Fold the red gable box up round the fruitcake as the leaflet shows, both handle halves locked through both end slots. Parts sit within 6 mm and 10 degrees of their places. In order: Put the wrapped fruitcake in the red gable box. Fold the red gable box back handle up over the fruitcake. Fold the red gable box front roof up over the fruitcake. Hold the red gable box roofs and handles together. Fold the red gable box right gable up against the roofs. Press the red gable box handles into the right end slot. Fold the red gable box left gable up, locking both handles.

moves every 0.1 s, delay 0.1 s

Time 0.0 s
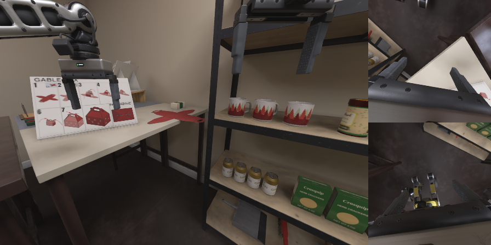C518 R540497311500600500600500500110e571472253 L436520341500600500400500500110e417491277 E500518

hold
R500499500 L500499500
R500495500e500495500 L500495500e500495500
R500489500e500489500 L500489500e500489500
R500484500e500483500 L500484500e499484500
R500481500e500480500 L500481500e500480500
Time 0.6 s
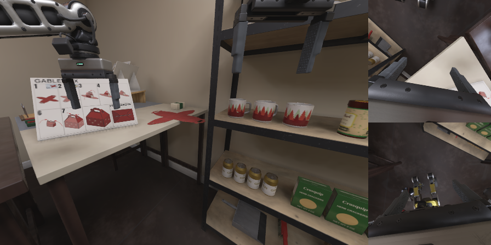C518 R540497311500600500600500500110e571472253 L436519341500600500400500500110e418491277 E500518

R500477500e499479501 L500477500e502478500
R500474500e498479502 L500474500e503478501
R500475500e498479502 L500475500e502479501
R500478500e499479500 L500478500e501479501
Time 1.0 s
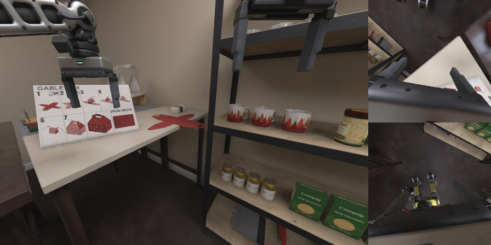C518 R540495311500600500600500500110e571472253 L436518341500600500400500500110e418491277 E500518

R500479500e500479500 L500479500e500479500
R500479500e500479500 L500479500e500479500
R500480500e501479500 L500480500e499479500
R500480500e501479500 L500480500e499479500
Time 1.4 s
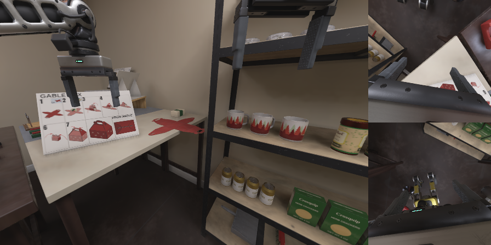C518 R540495311500600500600500500110e570472253 L436518341500600500400500500110e419491277 E500518

R500479500e500479500 L500479500e500479500
R500480500e500479500 L500480500e500479500
R500480500e500479500 L500480500e500479500
R500479500e500479500 L500479500e500479500
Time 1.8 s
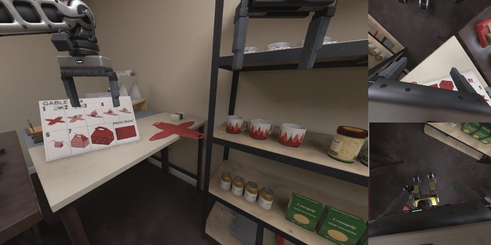C518 R540495311500600500600500500110e570472253 L437518341500600500400500500110e418491277 E500518

R500478500e500479500 L500478500e500479500
R500479500e500479500 L500479500e500479500
R500481500e500479500 L500481500e499479500
R500480500e500479500 L500480500e500479500
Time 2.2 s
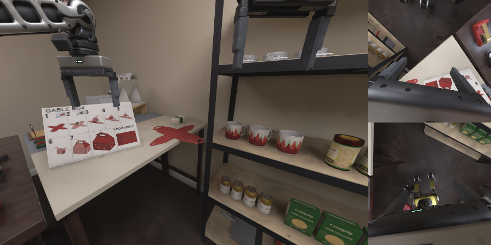C518 R540495311500600500600500500110e570472253 L436518341500600500400500500110e418491277 E500518

R500478500e500479500 L500478500e500479500
R500479500e500479500 L500479500e500479500
R500480500e500479500 L500480500e500479500
R500482500e501479499 L500482500e498480500
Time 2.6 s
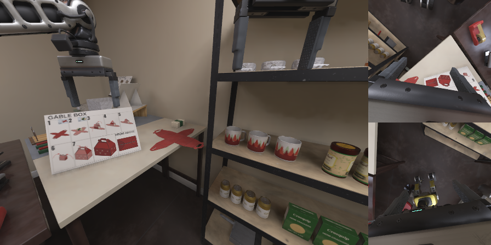C518 R540495311500600500600500500110e570472253 L437518341500600500400500500110e418491277 E500518

R500485500e503479498 L500485500e496480499
R500491500e502486499 L500491500e497486499
R500496500e501494499 L500496500e499494499
hold
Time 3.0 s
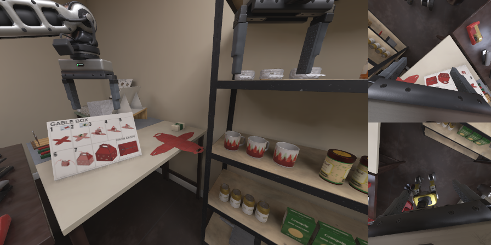C518 R540497311500600500600500500110e571472253 L437520341500600500400500500110e417491277 E500518

hold
hold
L500499500
R499499501
R494499503502501502500
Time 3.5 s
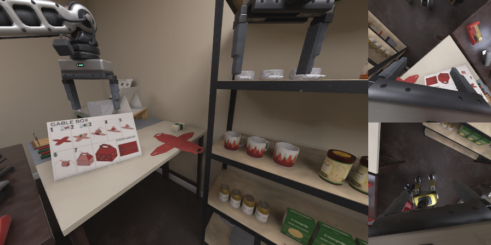C518 R540497311500600500600500500110e571472252 L436520341500600500400500500110e417491277 E500518

R488498506504502504500
R481496509506503506500
R474493513507505509500
R466491515509506512500
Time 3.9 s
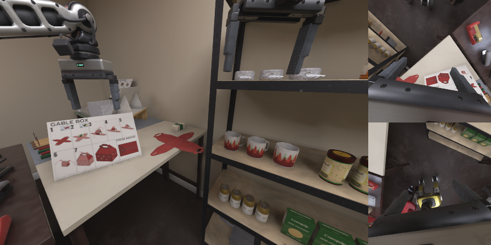C518 R535496313495600506600505497110e570472253 L436520341500600500400500500110e417491277 E500518

R459488516510507515500
R453483516510508519500
R447477516509509522500
R441471515508510526500
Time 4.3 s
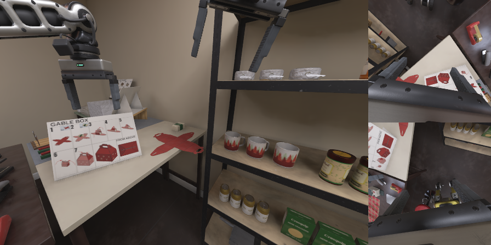C518 R518491320475595520595528489110e567472255 L436520341500600500400500500110e417491277 E500518

R436464512507510530500
R434457508504510534500
R434449504501510538500
R436441499497509542500
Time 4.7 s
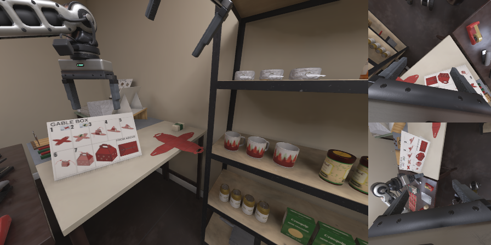C518 R492476325442574535573566480110e562472257 L436520341500600500400500500110e417491277 E500518

R440433494492508545500
R448427490487506547500
R457423488483503549500
R469420488480500551500
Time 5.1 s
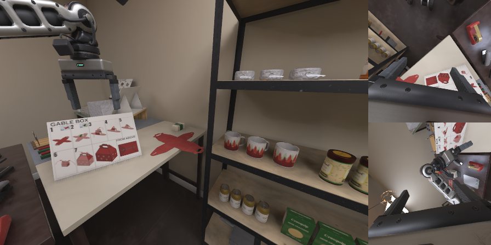C518 R466448323413530538517592464110e556473260 L436520341500600500400500500110e417491277 E500518

R483420489476497551500
R496423492473494551500
R508429496470492552500
R519437503468490551500
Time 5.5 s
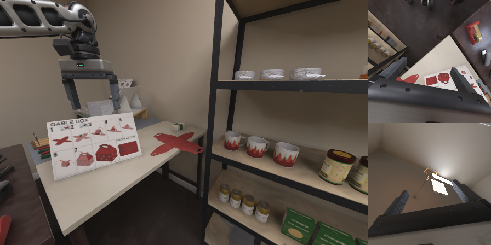C518 R457415318410475534457562435110e549475263 L436520341500600500400500500110e417491277 E500518

R529446510468488550500
R535458517469486550500
R539471524469485549500e487509511
R543483530470486547500e487507505
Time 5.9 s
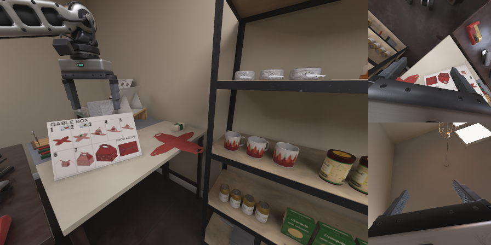C518 R468392321438434543452487413110e544478266 L436520341500600500400500500110e417491277 E500518

R541494530472487545500e487506504
R539506533473487543500e488506504
R534516534475489540500e488506503
R530523532477491537500
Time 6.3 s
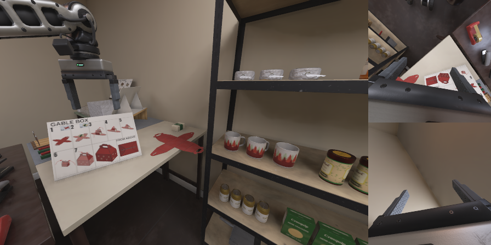C518 R486389335475429565499433426110e539480268 L436520341500600500400500500110e417491277 E500518

R525527529478492534500
R522529525480494531500
R517531522483496527500
R513529518485498523500
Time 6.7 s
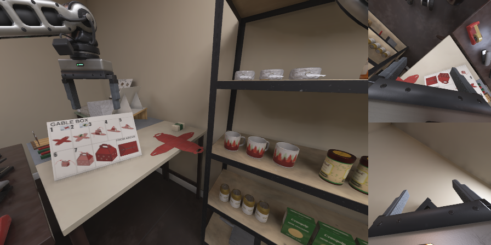C518 R497400347498447585545424453110e535482269 L436520341500600500400500500110e417491277 E500518

R510526514487498519500
R506522510490499515500
R506516507493500511500
R503510504495500506500
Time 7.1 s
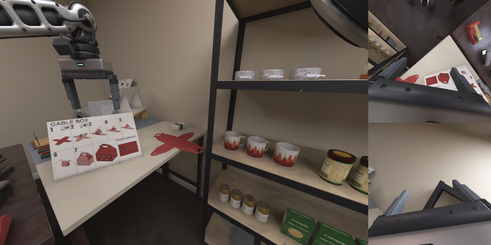C518 R502411354509465593568433469110e532484270 L436520341500600500400500500110e417491277 E500518

R501505502
hold
R501500500500500500500
hold
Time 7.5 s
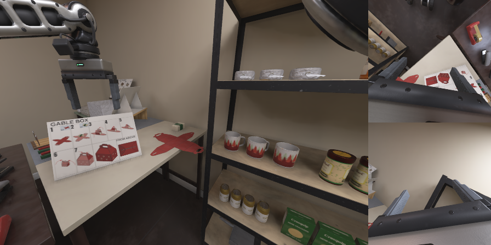C518 R502414355510470595571436472110e532484270 L436520341500600500400500500110e417491277 E500518

hold
L501501500
L504504502500501499500
L509508505501502498500
L516514508502503497500
